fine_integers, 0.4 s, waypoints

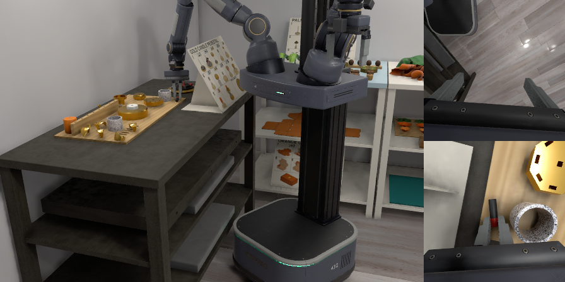R 284 -490 26, 14 17 -97, 78 -63 0, 13. L 311 439 328, 0 0 -100, 9 100 0, 110. Base. Camera 1411 1241 581, -57 -74 -35, -79 61 -3
28351,-48955,2568,-27345,-13050,-3082,1303,31093,43908,32828,-1436,-31337,17,11000,0,0,0

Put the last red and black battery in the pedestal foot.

28265,-48972,3514,-27271,-13156,-3042,760,31101,43926,32819,-1436,-31339,28,11000,4,-1,3
